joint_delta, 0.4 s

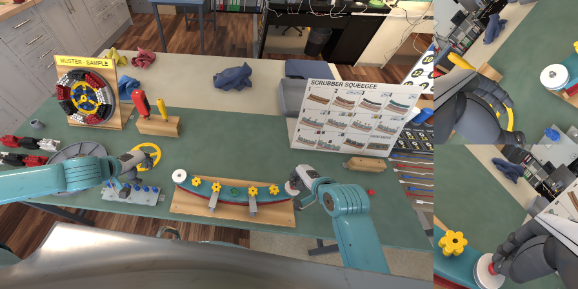R joints -12 14 -7 120 7 -65 7, 371 -223 99, 5 1 -100, 99 11 5, 0, tips 15 43 124, 24 51 125, 6 50 124. L joints 14 74 -55 129 13 -48 65, 329 294 128, 1 0 -100, -98 18 -1, 38, tips 15 -20 124, 23 -73 125, 7 -73 125. Torso joints 476. Base. Camera 93 11 682, 57 8 -82, 14 -99 0

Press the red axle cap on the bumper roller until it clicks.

R502500500504500487501508t500490501i501511502m501511502 L501501501502502499500500t500500500i500500500m500500500 T499 B500500500
